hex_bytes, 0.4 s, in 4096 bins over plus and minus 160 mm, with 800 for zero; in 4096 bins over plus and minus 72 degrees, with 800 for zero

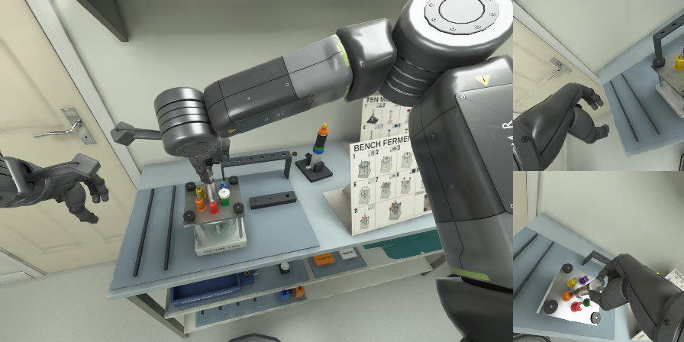R -111 331 344, -1 100 1, -4 -1 100, 10, tips 17 30 124, 15 64 125, 7 45 63, -10 43 56, -22 42 50. L -335 349 261, -1 100 1, 30 1 -96, 40, tips 15 -19 124, 24 -74 126, 6 -74 125, -10 -40 66, -21 -39 59. Base. Head -13 41. Camera 1405, 0 68 73, 100 -1 0

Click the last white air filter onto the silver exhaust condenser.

8047F879F800800800FFF7E17FC8048008008008008008008008008008008008007FE7FC802800800800962800800800800800800800800800800800800800800800800800800800800
